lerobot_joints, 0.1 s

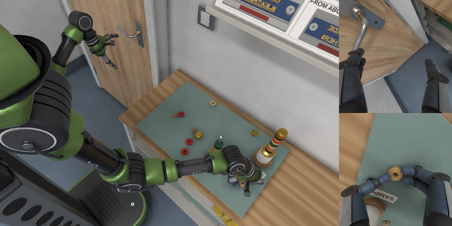R joints 37 10 79 -16 -48 -155, 485 -555 817, 3 -4 -100, -57 82 -5, 19, tips 0 -18 129, 12 18 131, -12 19 131. L joints 9 0 121 18 -116 28, 530 258 997, 64 10 -76, -61 -53 -59, 126, tips 0 75 145, 12 -74 147, -12 -74 147. Torso joints 702. Base. Camera 80 -552 1775, 39 39 -83, 68 -73 -2
{"right_j1.pos": 36.9, "right_j2.pos": 10.2, "right_j3.pos": 78.7, "right_j4.pos": -16.3, "right_j5.pos": -48.5, "right_j6.pos": -155.2, "right_grip.pos": 15, "right_thumb_x.pos": 0.0, "right_thumb_y.pos": -18.0, "right_thumb_z.pos": 128.8, "right_index_x.pos": 11.5, "right_index_y.pos": 18.4, "right_index_z.pos": 130.9, "right_middle_x.pos": -11.5, "right_middle_y.pos": 18.6, "right_middle_z.pos": 131.0, "left_j1.pos": 8.6, "left_j2.pos": -0.2, "left_j3.pos": 120.5, "left_j4.pos": 17.9, "left_j5.pos": -115.5, "left_j6.pos": 28.1, "left_grip.pos": 100, "left_thumb_x.pos": 0.0, "left_thumb_y.pos": 75.2, "left_thumb_z.pos": 145.4, "left_index_x.pos": 11.5, "left_index_y.pos": -74.1, "left_index_z.pos": 146.5, "left_middle_x.pos": -11.5, "left_middle_y.pos": -74.1, "left_middle_z.pos": 146.5, "t1.pos": 701.9, "forward.pos": 0.0, "left.pos": 0.0, "turn_left.pos": 0.0}

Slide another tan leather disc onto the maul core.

{"right_j1.pos": 36.9, "right_j2.pos": 9.8, "right_j3.pos": 81.6, "right_j4.pos": -15.7, "right_j5.pos": -51.0, "right_j6.pos": -156.1, "right_grip.pos": 4, "right_thumb_x.pos": 0.0, "right_thumb_y.pos": -10.9, "right_thumb_z.pos": 125.6, "right_index_x.pos": 11.5, "right_index_y.pos": 12.6, "right_index_z.pos": 128.4, "right_middle_x.pos": -11.5, "right_middle_y.pos": 11.7, "right_middle_z.pos": 128.0, "left_j1.pos": 8.7, "left_j2.pos": -0.2, "left_j3.pos": 120.6, "left_j4.pos": 17.9, "left_j5.pos": -115.6, "left_j6.pos": 28.1, "left_grip.pos": 100, "left_thumb_x.pos": 0.0, "left_thumb_y.pos": 75.2, "left_thumb_z.pos": 145.4, "left_index_x.pos": 11.5, "left_index_y.pos": -74.1, "left_index_z.pos": 146.5, "left_middle_x.pos": -11.5, "left_middle_y.pos": -74.1, "left_middle_z.pos": 146.5, "t1.pos": 701.9, "forward.pos": 0.1, "left.pos": 0.0, "turn_left.pos": 0.0}
